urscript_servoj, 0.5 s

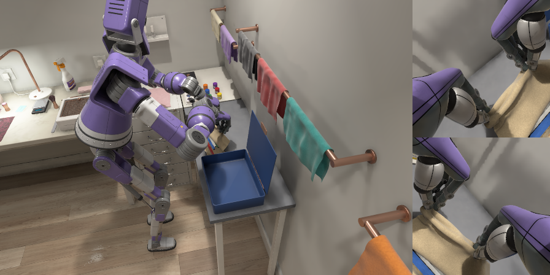R joints 70 33 -83 112 19 -66 60, 435 -6 814, 0 0 -100, 91 42 0, 0, tips 15 42 125, 22 52 126, 5 45 125, -13 47 121. L joints 32 34 -41 122 5 -78 47, 414 115 811, 0 0 -100, -100 7 0, 0, tips 15 -39 125, 22 -50 126, 4 -49 126, -12 -47 122. Torso joints 459. Base. Camera 232 -1137 1757, 8 75 -65, 99 -16 -6
servoj([1.2252, 0.5791, -1.4509, 1.9538, 0.3396, -1.1542, 1.0505]) # right
rq_move(255) # right
set_thumb([0.015, 0.042, 0.125]) # right
set_index([0.022, 0.052, 0.126]) # right
set_middle([0.005, 0.045, 0.125]) # right
set_ring([-0.013, 0.047, 0.121]) # right
servoj([0.5541, 0.5935, -0.7174, 2.1366, 0.0935, -1.3566, 0.8170]) # left
rq_move(255) # left
set_thumb([0.015, -0.039, 0.125]) # left
set_index([0.022, -0.050, 0.126]) # left
set_middle([0.004, -0.049, 0.126]) # left
set_ring([-0.012, -0.047, 0.122]) # left
set_torso([0.459])
set_base([0.000, 0.000, 0.0000])

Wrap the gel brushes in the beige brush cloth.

servoj([1.2546, 0.4930, -1.4557, 1.7006, 0.3567, -0.9621, 0.9724]) # right
set_thumb([0.016, 0.055, 0.121]) # right
set_index([0.020, 0.042, 0.122]) # right
set_middle([0.005, 0.044, 0.124]) # right
set_ring([-0.013, 0.046, 0.121]) # right
servoj([0.6150, 0.5705, -0.7071, 1.9428, 0.0943, -1.1983, 0.8098]) # left
set_thumb([0.016, -0.051, 0.122]) # left
set_index([0.021, -0.042, 0.123]) # left
set_middle([0.004, -0.047, 0.124]) # left
